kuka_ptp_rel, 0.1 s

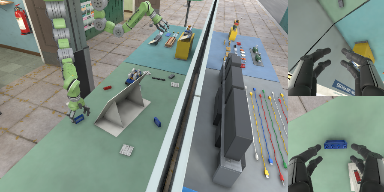R joints 32 22 26 41 145 109 29, 521 -473 51, 0 1 -100, 11 99 1, 77, tips 18 -46 147, 18 47 147, -18 47 147, -18 -47 147. L joints 32 -4 63 80 36 -111 -14, 562 495 396, 63 39 -67, -77 43 -47, 26, tips 19 21 146, 18 -21 146, -18 -21 147, -18 21 146. Torso joints 815. Base. Camera 1310 -932 880, -43 66 -61, 82 58 5

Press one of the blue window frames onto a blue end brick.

R: PTP_REL {A1 -0.03, A2 0.16, A3 -0.61, A4 -0.18, A5 0.42, A6 -0.88, A7 0.45}
R: GRIP(67.6)
R: SET_thumb({thumb_x 0.0, thumb_y -11.3, thumb_z 1.0})
R: SET_index({index_x 0.0, index_y 12.4, index_z 1.0})
R: SET_middle({middle_x 0.0, middle_y 13.7, middle_z 1.0})
R: SET_ring({ring_x 0.0, ring_y -12.4, ring_z 1.0})
L: GRIP(26.0)
